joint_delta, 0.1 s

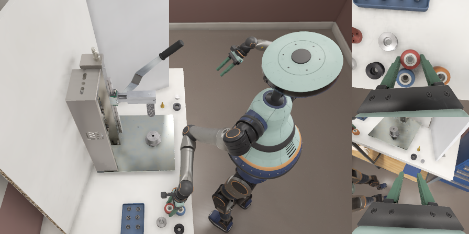R joints 51 68 -43 120 -82 63 -21, 433 -177 1112, 30 63 -71, 90 -44 0, 36. L joints 54 -2 116 124 151 85 -75, 152 531 866, 17 27 -95, 82 -57 -1, 53. Torso joints 444. Camera -199 903 2372, 39 -43 -81, -73 -68 2

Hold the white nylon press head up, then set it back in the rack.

R500500500500500500500500 L506498492503492501504494
